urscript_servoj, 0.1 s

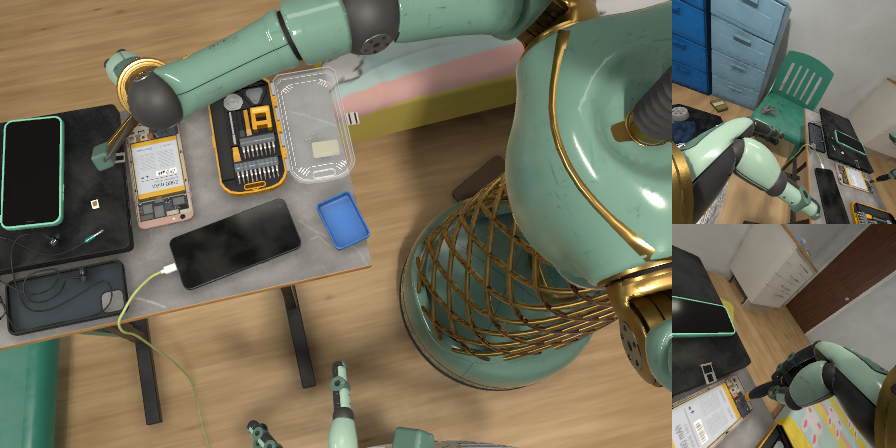R joints 116 -6 3 42 -44 -70 91, 544 -236 112, 2 -9 -100, 34 -94 9, 4, tips 13 31 104, 20 48 104, 6 47 105. L joints 170 22 -14 120 -109 30 150, 425 166 212, 19 -87 -45, -88 -35 32, 81, tips 13 10 103, 18 -89 104, 3 -89 105. Torso joints 419. Camera 398 200 853, -7 -29 -95, -97 22 0
servoj([2.0254, -0.1079, 0.0465, 0.7266, -0.7643, -1.2201, 1.5807]) # right
rq_move(242) # right
set_thumb([0.013, 0.031, 0.104]) # right
set_index([0.020, 0.048, 0.104]) # right
set_middle([0.006, 0.047, 0.105]) # right
servoj([2.9673, 0.3793, -0.2467, 2.0876, -1.9074, 0.5261, 2.6170]) # left
rq_move(0) # left
set_thumb([0.013, 0.010, 0.103]) # left
set_index([0.018, -0.089, 0.104]) # left
set_middle([0.003, -0.089, 0.105]) # left
set_torso([0.419])

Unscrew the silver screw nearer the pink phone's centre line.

servoj([2.0336, -0.1085, 0.0483, 0.7242, -0.7607, -1.2294, 1.5732]) # right
rq_move(255) # right
set_thumb([0.015, 0.047, 0.098]) # right
set_index([0.018, 0.038, 0.100]) # right
set_middle([0.005, 0.039, 0.101]) # right
servoj([2.9702, 0.3788, -0.2485, 2.0894, -1.9084, 0.5271, 2.6176]) # left
